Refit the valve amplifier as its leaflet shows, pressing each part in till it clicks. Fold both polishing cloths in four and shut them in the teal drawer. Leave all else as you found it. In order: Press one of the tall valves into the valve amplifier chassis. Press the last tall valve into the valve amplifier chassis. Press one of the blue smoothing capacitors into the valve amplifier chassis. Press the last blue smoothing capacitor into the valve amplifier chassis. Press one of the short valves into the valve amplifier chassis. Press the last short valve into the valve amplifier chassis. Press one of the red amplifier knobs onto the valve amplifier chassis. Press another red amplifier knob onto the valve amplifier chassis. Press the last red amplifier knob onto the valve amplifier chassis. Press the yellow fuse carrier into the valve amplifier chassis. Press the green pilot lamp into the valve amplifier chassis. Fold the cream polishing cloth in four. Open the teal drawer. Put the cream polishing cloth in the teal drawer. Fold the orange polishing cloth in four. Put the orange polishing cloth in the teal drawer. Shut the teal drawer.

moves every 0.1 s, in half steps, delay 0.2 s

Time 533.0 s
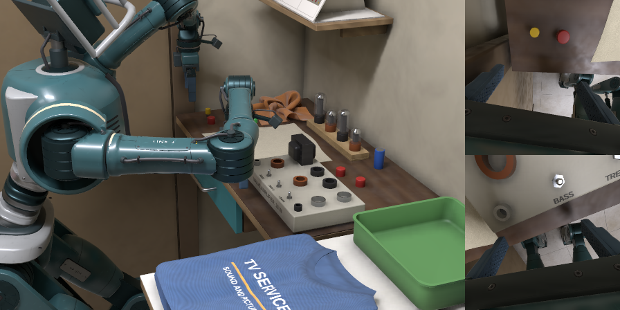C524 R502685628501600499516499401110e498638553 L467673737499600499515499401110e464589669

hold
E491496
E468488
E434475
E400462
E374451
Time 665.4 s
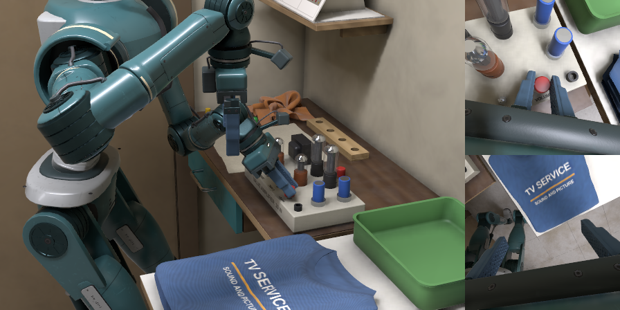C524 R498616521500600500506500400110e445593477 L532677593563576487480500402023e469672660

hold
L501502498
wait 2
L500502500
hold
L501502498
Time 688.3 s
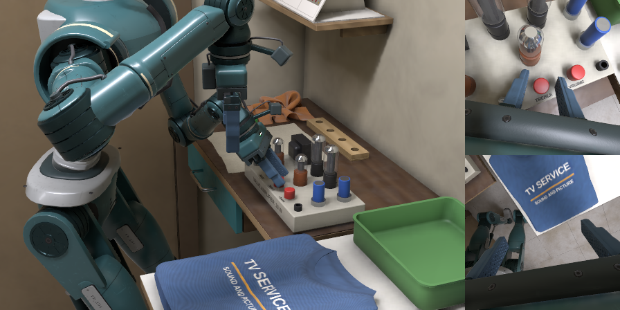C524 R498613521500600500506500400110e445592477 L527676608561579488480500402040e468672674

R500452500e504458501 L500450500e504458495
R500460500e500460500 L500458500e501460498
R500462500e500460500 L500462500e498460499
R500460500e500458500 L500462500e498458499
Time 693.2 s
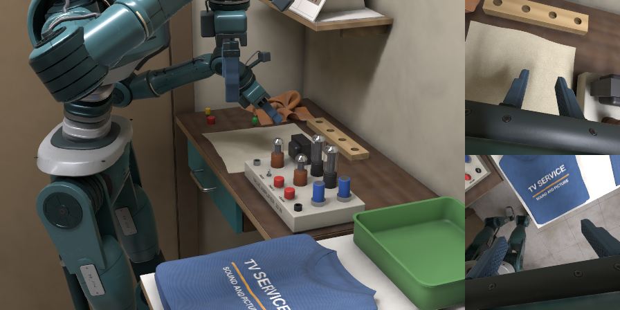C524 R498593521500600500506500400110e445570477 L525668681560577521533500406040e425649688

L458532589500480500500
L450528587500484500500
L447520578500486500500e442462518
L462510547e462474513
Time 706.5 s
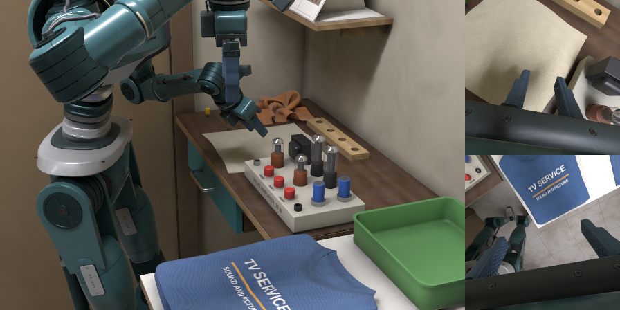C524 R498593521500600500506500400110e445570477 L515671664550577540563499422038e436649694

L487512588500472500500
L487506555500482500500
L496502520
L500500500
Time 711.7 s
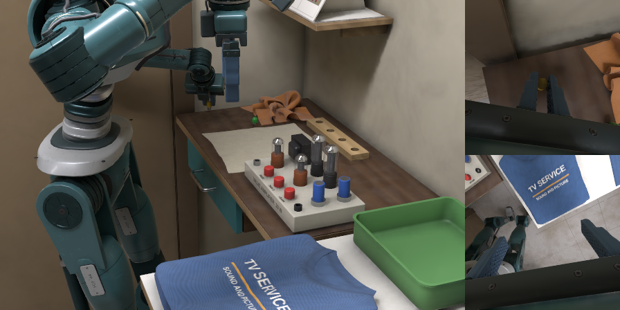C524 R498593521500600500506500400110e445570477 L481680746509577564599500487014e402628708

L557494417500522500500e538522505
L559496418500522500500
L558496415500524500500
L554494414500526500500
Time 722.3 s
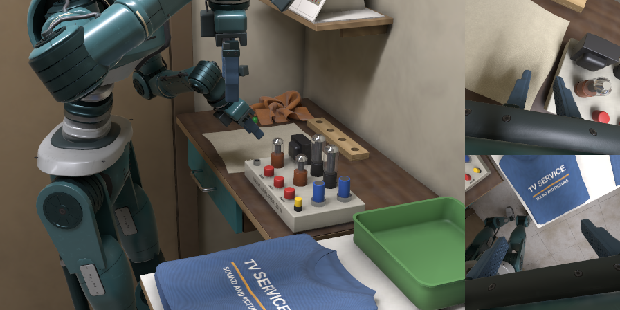C524 R498593521500600500506500400110e445570477 L513669658554577534553500415034e444648699

L519516594502470501500
L511510560502482501500
hold
L500500500
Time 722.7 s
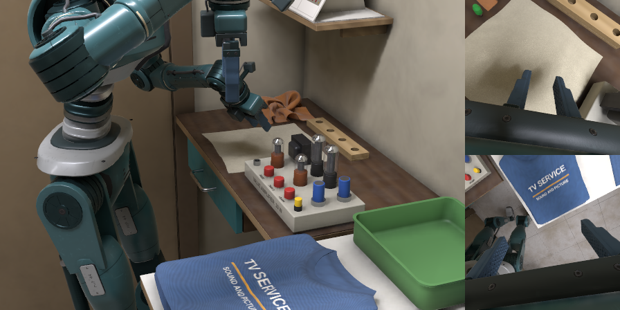C524 R498593521500600500506500400110e445570477 L518673679545577546571500430034e441644706

hold
L500500500
hold
L500500500e492506491
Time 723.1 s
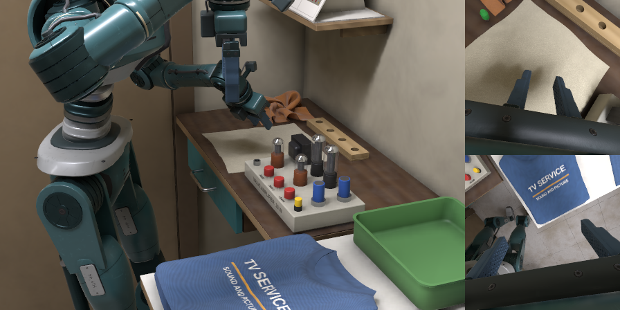C524 R498593521500600500506500400110e445570477 L518673681543577547573500432034e441644707

L501500498e477516468
Le465524450
L501500498e460524440
Le463522436
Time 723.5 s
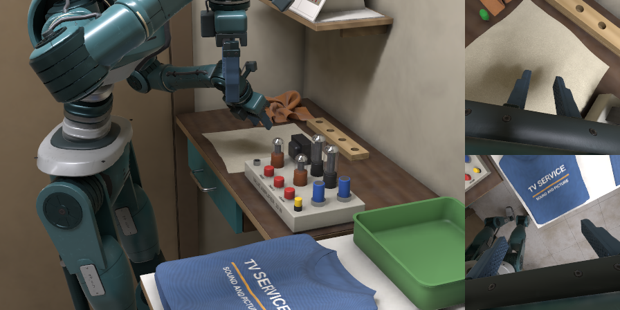C524 R498593521500600500506500400110e445570477 L518673681543577547573500432034e439645704

L503498499499500497500e464518432
L500500500e472512447
L500500500500500500500
hold
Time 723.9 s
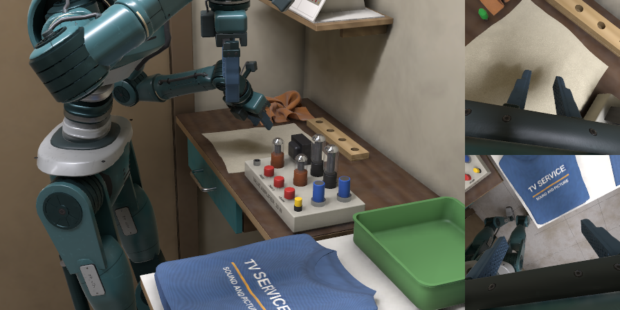C524 R498593521500600500506500400110e445570477 L518673681544577547573500432034e431650691

hold
hold
L500500506500498500500
L500504540500492500500
L500510580500484500500
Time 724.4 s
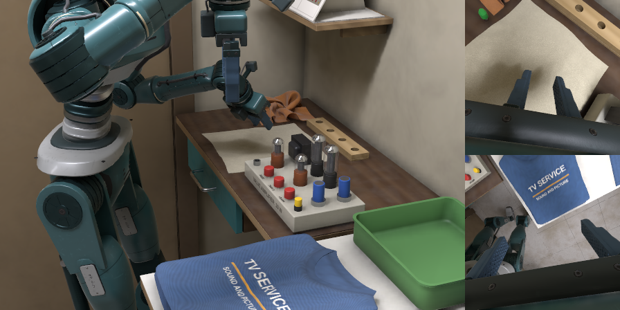C524 R498593521500600500506500400110e445570477 L518673681543577547573500432034e429651688

L495512599500484500500
L490510601500488500500
L486508600500490500500e473476546
L486508600500490500500e476474545
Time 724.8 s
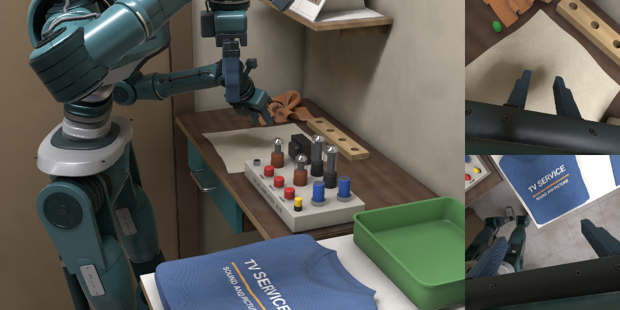C524 R498593521500600500506500400110e445570477 L518675695539577551579500439034e427649692

L486508600500492500500e477476539
L486508598500492500500e481478534
L490506581500492500500e488482526
L493504556502494501500e493488517
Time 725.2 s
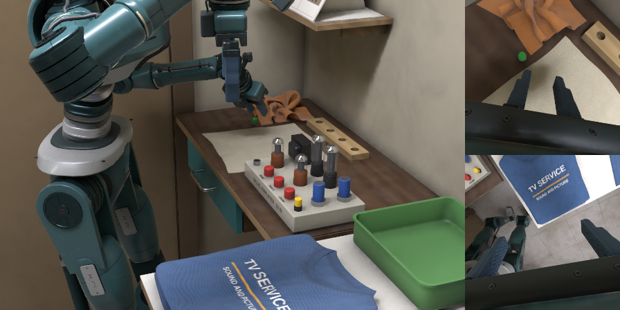C524 R498593521500600500506500400110e445570477 L516676713536577553583500444034e422644701

L495502530
hold
hold
L500500500
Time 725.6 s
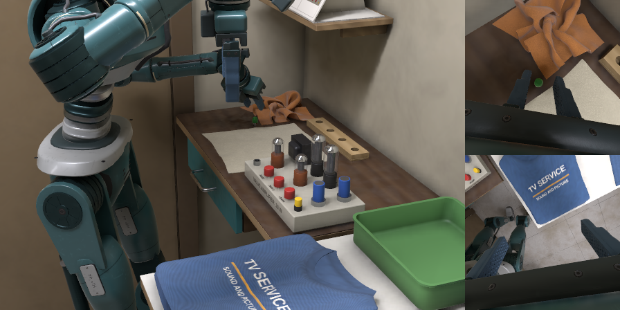C524 R498593521500600500506500400110e445570477 L514677729534577555585500448034e421641705

hold
L502508501
L502516501
L501524503
L503530505498500499497
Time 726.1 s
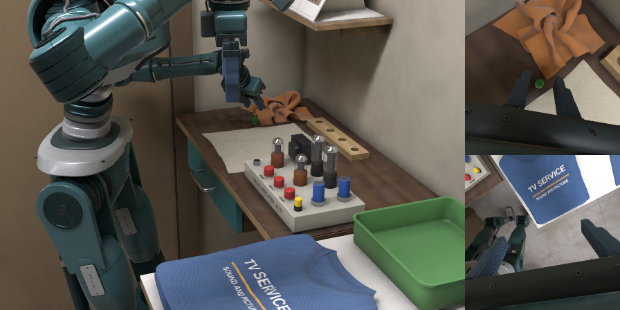C524 R498593521500600500506500400110e445570477 L514678729534577555585500448034e421641705

L503534505
L503532505
L503526505
L501520503
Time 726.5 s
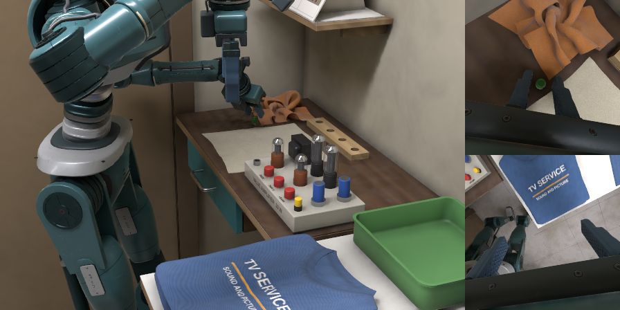C524 R498593521500600500506500400110e445570477 L514685730533577554585500448031e421642703

L502510501
hold
hold
hold
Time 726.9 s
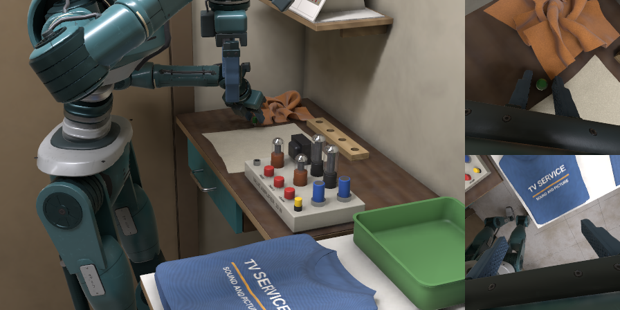C524 R498593521500600500506500400110e445570477 L514688731534577554585500448031e421642702

L500500500500500500469
hold
hold
hold
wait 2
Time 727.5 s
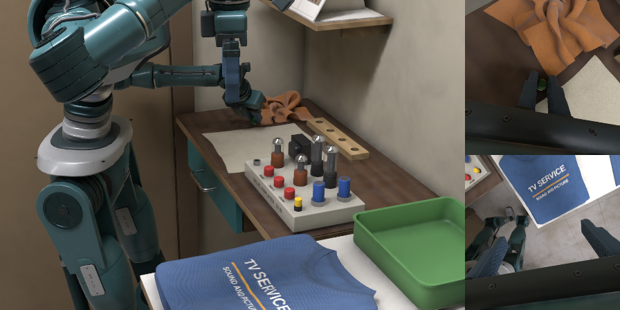C524 R498593521500600500506500400110e445570477 L514688731534577554585500448015e421643702

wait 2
L499480497
L499460491e497492510
L500450473502506501500e496492511
L503454451502514501500e494496506
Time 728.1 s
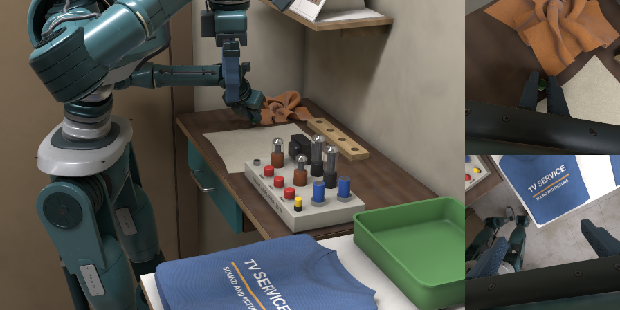C524 R498593521500600500506500400110e445570477 L514688731533577554585500448014e421642702

L506468426500520500500e492500498
L508480413500526500500e494502494
L509488404500528500500e497504491
L510488400500530500500e500504492
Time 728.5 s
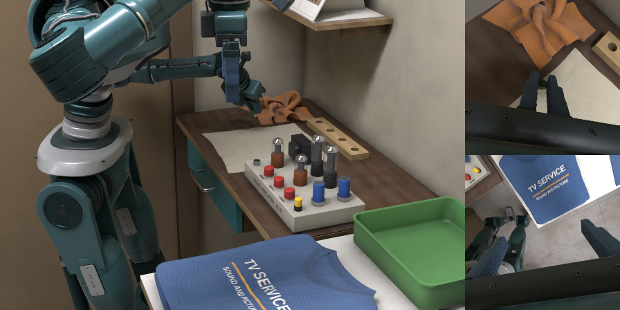C524 R498593521500600500506500400110e445570477 L515678723537577553581500442014e420641704

L510486400498530499500e505506491
L507488402498530499500e507508490
L503488403500530500500e506508487
L498486403500528500500e507508485
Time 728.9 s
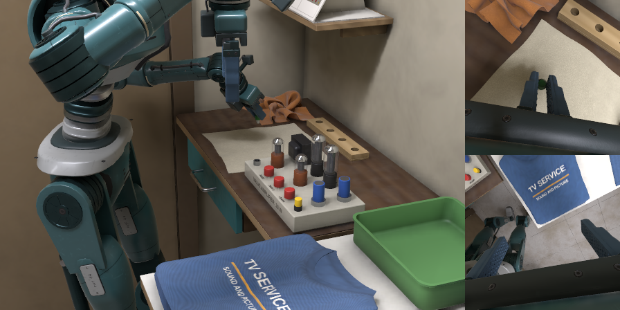C524 R498593521500600500506500400110e445570477 L517675700548577543566500425014e420642702

L495484402500528500500e509510484
L493486401500528500500e510512482
L493486401498528499500e513514479
L493486401498528499500e515516478
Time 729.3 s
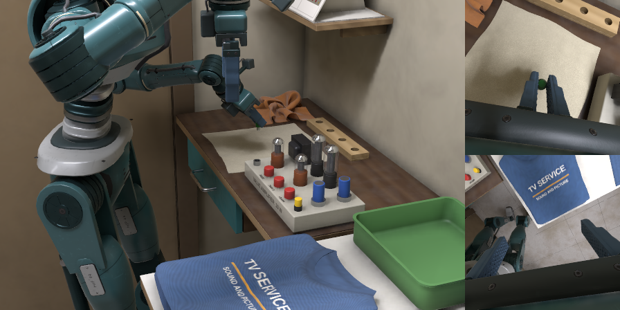C524 R498593521500600500506500400110e445570477 L517672682555577533551500414014e422644699

L493486401500528500500
L495488402500528500500
L498494403499524502500e528518463
L504502407500520500500e548516475
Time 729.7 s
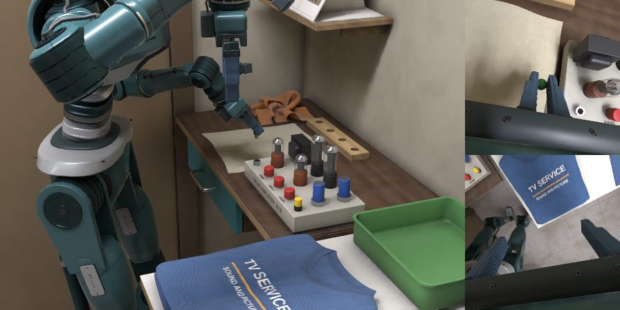C524 R498593521500600500506500400110e445570477 L515669659562576520530500405014e425648693

L505512430500514500500e545512491
L504518461e530504503
L501512484e517500505
L499504496
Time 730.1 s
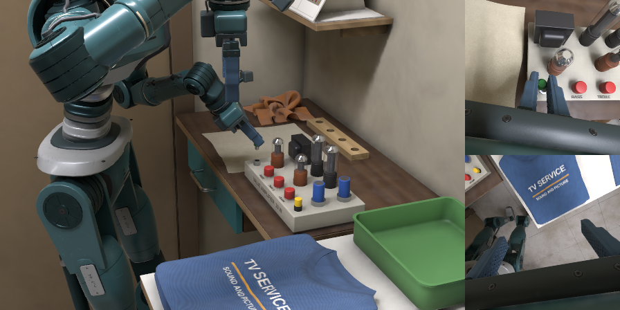C524 R498593521500600500506500400110e445570477 L515669640564576511516500401014e433651688

L500502500500502500500
hold
L500500500500500500500
L500500500
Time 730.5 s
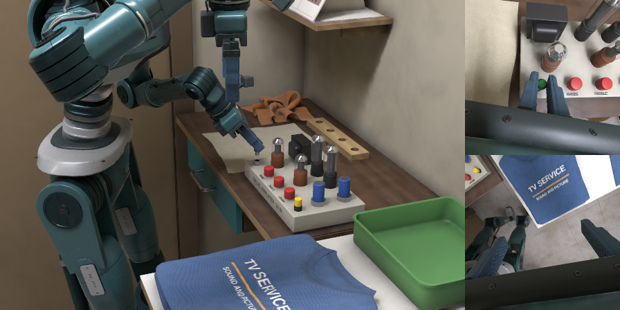C524 R498593521500600500506500400110e445570477 L515671638564577510515500401014e435651688

L499504502
L499510502
L499512504
L499512504
